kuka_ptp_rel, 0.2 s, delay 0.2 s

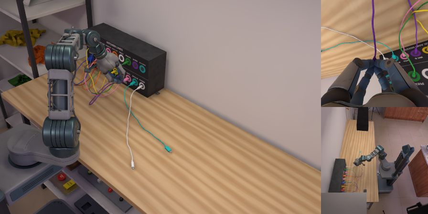R joints 63 -104 21 87 47 51 -18, 576 3 177, 42 -24 -88, 88 32 34, 1, tips 0 -12 159, 12 0 160, 0 8 157, -10 0 157. Torso joints 571. Base. Camera -324 -940 1026, 63 48 -62, 64 -77 5

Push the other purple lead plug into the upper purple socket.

PTP_REL {A1 -1.55, A2 4.23, A3 1.41, A4 -2.91, A5 -6.14, A6 -0.30, A7 -5.53}
GRIP(0.2)
SET_index({index_x 0.0, index_y 0.0, index_z -1.0})
SET_ring({ring_x 0.1, ring_y 0.0, ring_z -1.0})
